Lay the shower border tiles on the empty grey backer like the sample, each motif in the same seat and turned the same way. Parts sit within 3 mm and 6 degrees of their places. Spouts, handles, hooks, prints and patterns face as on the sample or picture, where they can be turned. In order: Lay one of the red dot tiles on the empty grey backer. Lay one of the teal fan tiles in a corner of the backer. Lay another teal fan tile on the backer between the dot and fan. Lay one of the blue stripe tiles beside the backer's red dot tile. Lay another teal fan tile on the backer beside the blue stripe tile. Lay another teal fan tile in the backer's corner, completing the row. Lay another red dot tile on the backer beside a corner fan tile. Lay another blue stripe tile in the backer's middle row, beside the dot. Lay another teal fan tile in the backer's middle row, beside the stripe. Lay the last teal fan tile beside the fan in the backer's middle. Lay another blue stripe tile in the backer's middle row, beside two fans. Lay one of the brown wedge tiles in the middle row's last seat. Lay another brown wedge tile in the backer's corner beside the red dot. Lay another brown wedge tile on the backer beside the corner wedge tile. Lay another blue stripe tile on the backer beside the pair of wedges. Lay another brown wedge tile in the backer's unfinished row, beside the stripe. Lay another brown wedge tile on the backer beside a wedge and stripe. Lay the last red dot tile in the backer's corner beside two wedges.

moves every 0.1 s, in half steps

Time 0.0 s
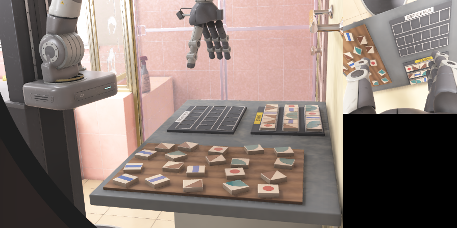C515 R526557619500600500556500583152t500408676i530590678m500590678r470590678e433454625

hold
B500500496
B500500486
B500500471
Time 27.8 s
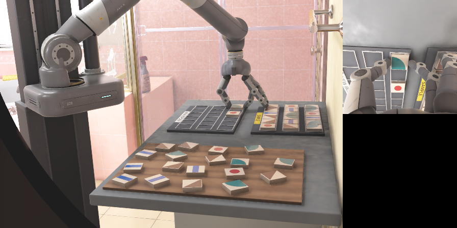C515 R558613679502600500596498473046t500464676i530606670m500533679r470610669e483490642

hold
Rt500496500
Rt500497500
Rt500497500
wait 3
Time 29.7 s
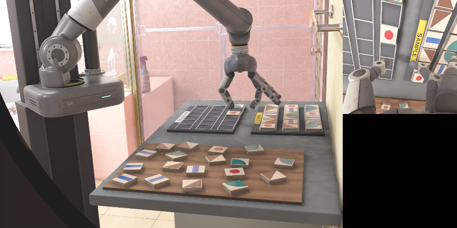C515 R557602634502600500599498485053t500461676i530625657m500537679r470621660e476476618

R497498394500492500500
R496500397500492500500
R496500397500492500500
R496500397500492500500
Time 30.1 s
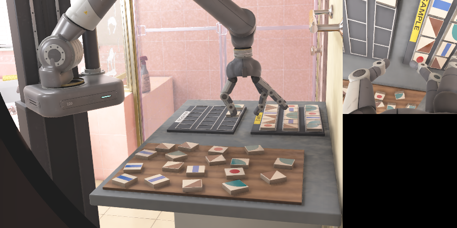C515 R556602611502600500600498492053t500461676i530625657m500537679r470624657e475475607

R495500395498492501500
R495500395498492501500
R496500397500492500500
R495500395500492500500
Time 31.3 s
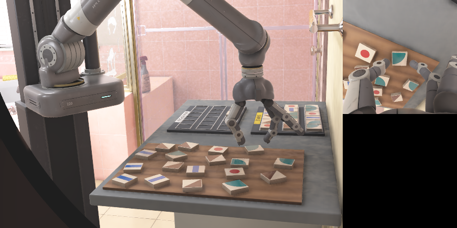C515 R555607558502600501600498508053t500461676i530625657m500537679r470625657e475483582

hold
hold
R498510501
R498518501500498500500
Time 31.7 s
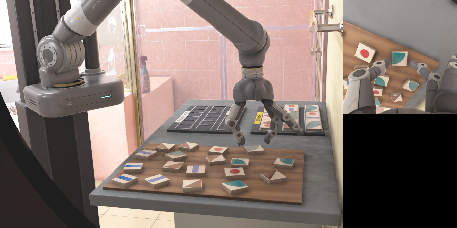C515 R555608558502600500600498508053t500461676i530625657m500537679r470625657e475483582

R500520500
R500518500
R500516500
R500510500
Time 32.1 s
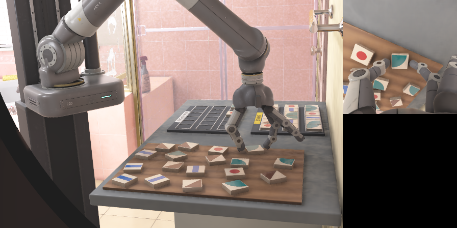C515 R555612558502600501600498509053t500461676i530625657m500537679r470625657e477485581

R500506500
R500504500
hold
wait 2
Rt500503500m500497500
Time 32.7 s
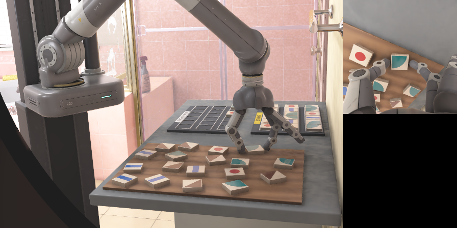C515 R555613558502600500600498509052t500461676i530625657m500537679r470625657e477485581

Rt500505500m500494500
hold
Rt500505500m500494500
Rt500505500
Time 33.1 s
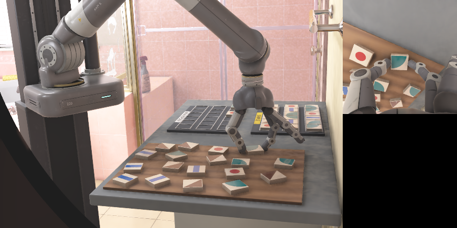C515 R555613558502600500600498509044t500464676i530625657m500532679r470625657e477485581

Rt500502500m500497499r500500501
Rt500504499i500497502m500493498r500496504
R500490500i500494505r500493506
R499474503t500505499i500493506m500492498r500493506
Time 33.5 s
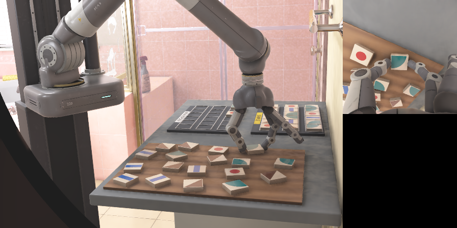C515 R555612558502600500600498509043t500465676i530621660m500531678r470620661e477485581

R500458522499502498500i500492506r500492506
R499452547500504500500i500492506r500492506
R499460576500506500500r500492506
R501476593500508500500i500493504r500493505
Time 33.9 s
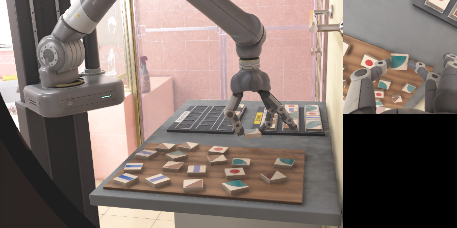C515 R554603571503600500600497505043t500465676i530612667m500531678r470611667e473479587

R501488602500508500500
R502494604501510502500i500495503
R500498605501510502500
R500500605500510500500
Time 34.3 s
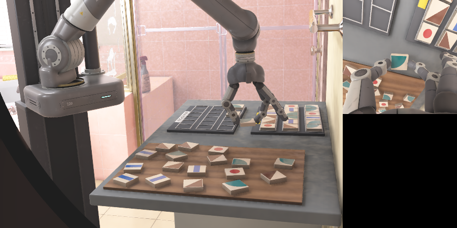C515 R555602594502600500600498498043t500465676i530607670m500531678r470608670e473475598

R500500605500510500500i500498501r500499500
R500500605500508500500
R501500602500508500500r500498501
R501498602500510500500
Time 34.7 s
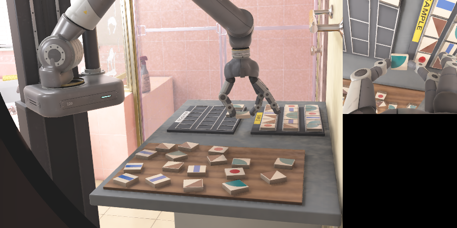C515 R555602617502600499600498491043t500465676i530605671m500531678r470607670e474474609

R500498605502510499500
R500500605502508499500
R500500605500508500500
R500500605500510500500
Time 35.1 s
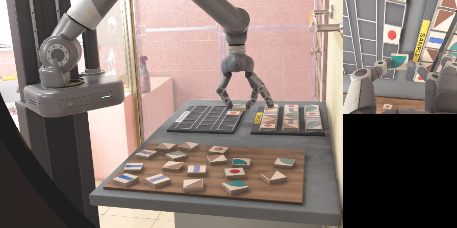C515 R555602640502600499599498483043t500465676i530605671m500531678r470606671e475475620

R499502603502510499500
R500506600502510499500
R502512595500510500500
R499520585500508500500
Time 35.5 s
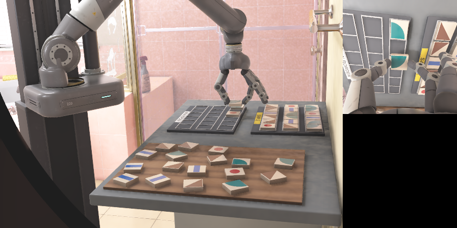C515 R555604659502600499597498476043t500465676i530605671m500531678r470606671e477479631

R499524556502506499500
R499526525502506499500
R501518506
hold
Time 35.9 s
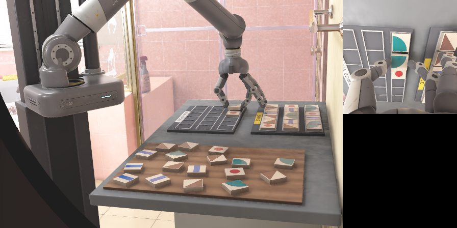C515 R555609667502600499596498472043t500465676i530605671m500531678r470606671e479483635

hold
hold
R499502498
R499504498
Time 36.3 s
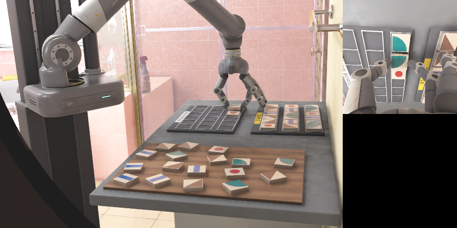C515 R555609667502600500596497473043t500465676i530605671m500531678r470606671e479483635

R499510498
R500514500
R500514500
R500508500
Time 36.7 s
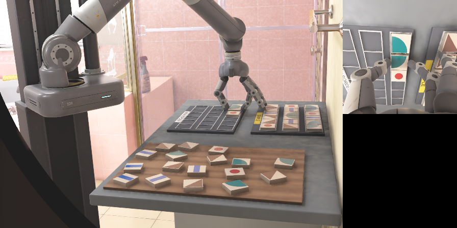C515 R555612667502600500596498473043t500465676i530605671m500531678r470606671e480484635

R500506500
R500504500
R500502500
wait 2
Rt500503499m500497499
Rt500501500m500499500
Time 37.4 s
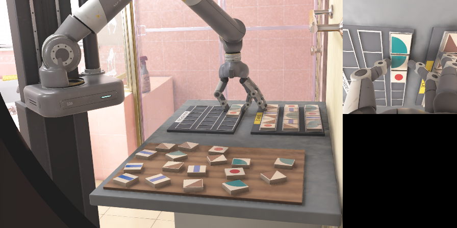C515 R555613667502600500596498473043t500465676i530605671m500531678r470606671e481484636

Rt500498500m500502500
Rt500497500m500503500
Rt500495500m500504500
hold
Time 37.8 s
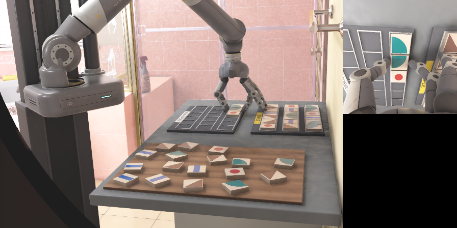C515 R555613667502600500596498473048t500462676i530605671m500534679r470606671e481484636

hold
hold
hold
hold
R499484498
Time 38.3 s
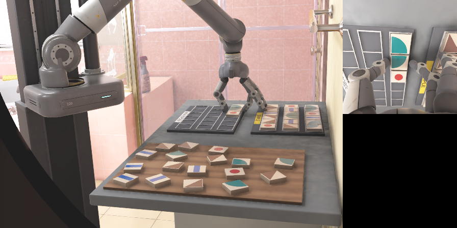C515 R555613667502600500596498473052t500460676i530605671m500536679r470606671e481484636

R497468495
R490458470500506500500t500501500i500510494m500501500r500509494
R482458440500512500500i500513491r500514490
R475468417500520500500i500514490r500515489
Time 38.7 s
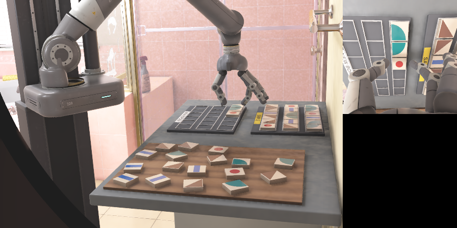C515 R552604658503600499594497467053t500460676i530614665m500536679r470615664e476478632

R469480404499526503500i500511492r500511492
R469492400499528503500i500508494r500506495
R469498397500528500500r500503497
R468500398500528500500
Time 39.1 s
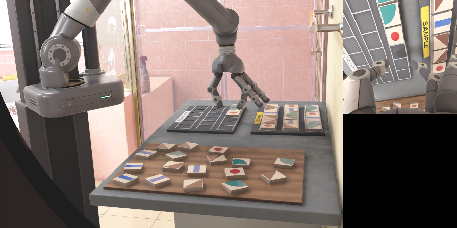C515 R546602639502600499586497450052t500461676i530624658m500536679r470623658e469471623

R466498399501528502500r500502499
R468498398499528503500
R469500397498528501500e481484476
R469500400500528500500e482486478
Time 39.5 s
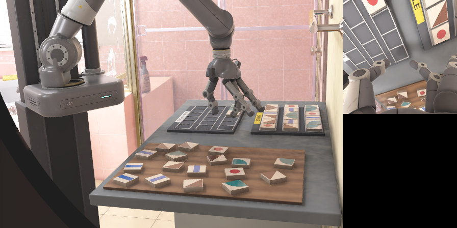C515 R538602613502600499571498430052t500461676i530624657m500536679r470625657e465467616

R466500399500528500500e484488472
R468500398498528501500e487492469
R468500398498528501500e489494468
R469500400500528500500e490496470
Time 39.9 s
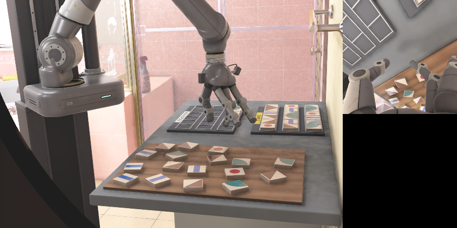C515 R531602591501600498555498416052t500461676i530624657m500536679r470625657e461464609

R468498398500528500500
R468500398498526501500
R468500398498526501500
R468500398500528500500
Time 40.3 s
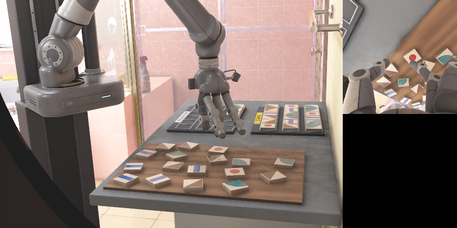C515 R524602568501600498536498407052t500461676i530624657m500536679r470625657e460464602

R468500398500528500500
R468500398498528501500
R469500400498528501500
R469502400500528500500
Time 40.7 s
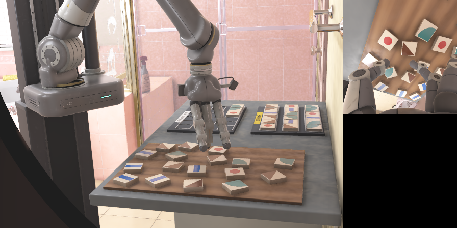C515 R518602548500600498518498402052t500461676i530624657m500536679r470625657e460466594

R469504400500528500500
R469510406500528500500
R474516419497526499500
R483522446497520499500
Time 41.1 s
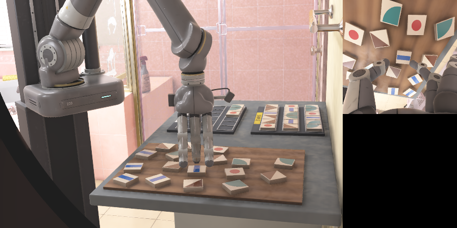C515 R511605526500600498495498400052t500461676i530624657m500536679r470625657e462470584

R491522473498512501500
R498514492500506500500
hold
hold
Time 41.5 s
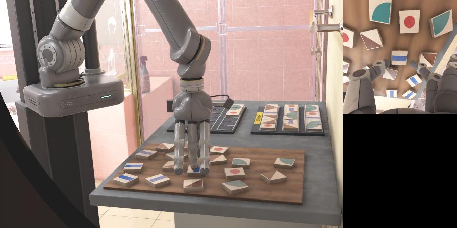C515 R511607524500600498490498400052t500461676i530624657m500536679r470625657e464472582

hold
R504510503
R506520504500502500500
R504522503
